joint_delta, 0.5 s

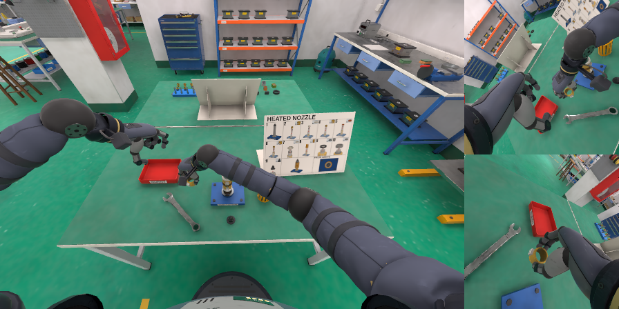R joints 49 -1 -65 79 39 -64 8, 504 171 113, -1 0 -100, 53 85 0, 30, tips 15 23 124, 24 68 125, 6 69 125, -10 43 56, -22 42 51. L joints 56 69 -45 127 73 -73 23, 466 239 308, 0 0 -100, -87 49 0, 38, tips 15 -10 114, 15 -83 115, 7 -44 74, -10 -40 66, -21 -39 60. Torso joints 774. Base. Head 0 48. Camera 129 0 684, 67 0 -74, 0 -100 0

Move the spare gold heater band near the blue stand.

R452493481414487601452485t500521495i498490498m501490497r500500500l501500500 L498501500501499502500501t500500500i500500500m500500500r500500499l500500500 T501
